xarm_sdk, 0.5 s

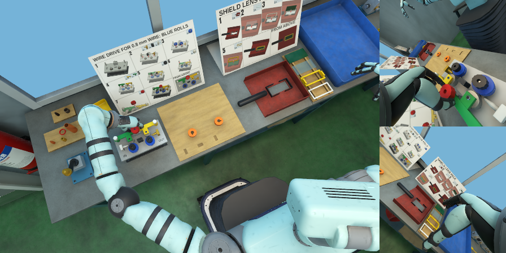R 321 -392 347, 0 0 -100, 100 0 0, 81, tips 13 -10 103, 18 89 104, 3 89 105. L 572 328 112, 0 -1 -100, 15 99 -1, 21, tips 13 -16 105, 13 -63 105, 5 -38 53. Base. Camera 243 240 966, 28 -13 -95, -42 -91 0
right.set_servo_cartesian([320.7, -392.4, 346.8, 180.0, 0.0, 90.1])
right.set_gripper_position(850)
right.move_thumb(12.6, -10.3, 103.3)
right.move_index(17.8, 89.0, 104.3)
right.move_middle(3.4, 89.5, 105.3)
left.set_servo_cartesian([572.4, 327.8, 112.0, -179.6, 0.2, 171.2])
left.set_gripper_position(223)
left.move_thumb(13.3, -16.5, 104.5)
left.move_index(12.8, -63.0, 105.1)
left.move_middle(5.2, -37.5, 53.3)
base.move(0.0, 0.0, 0.0)

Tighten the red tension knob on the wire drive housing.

right.set_servo_cartesian([320.1, -392.0, 347.1, 180.0, 0.0, 90.1])
left.set_servo_cartesian([572.6, 329.8, 110.8, -180.0, -0.5, 213.7])
left.set_gripper_position(249)
left.move_thumb(13.0, -14.9, 104.5)
left.move_index(12.9, -63.7, 105.1)
left.move_middle(5.2, -37.0, 59.8)
base.move(0.1, 0.1, 0.0)
